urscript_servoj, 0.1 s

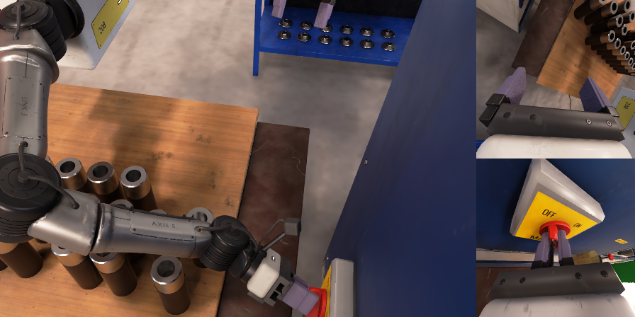R joints 89 70 -119 89 -10 -36 -112, 627 -571 178, 90 -31 -30, 0 -71 71, 12. L joints 85 16 -63 82 -78 89 1, 546 -36 379, -14 -53 -84, -89 -30 33, 94. Torso joints 475. Camera 555 -835 881, -11 61 -78, 98 18 0
servoj([1.5521, 1.2303, -2.0696, 1.5556, -0.1802, -0.6294, -1.9530]) # right
rq_move(223) # right
servoj([1.4885, 0.2744, -1.1019, 1.4361, -1.3549, 1.5470, 0.0220]) # left
rq_move(0) # left
set_torso([0.475])

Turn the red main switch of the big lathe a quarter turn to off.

servoj([1.5452, 1.2352, -2.0661, 1.5614, -0.1903, -0.6332, -1.9466]) # right
rq_move(116) # right
servoj([1.4854, 0.2764, -1.1031, 1.4415, -1.3558, 1.5451, 0.0241]) # left
set_torso([0.476])
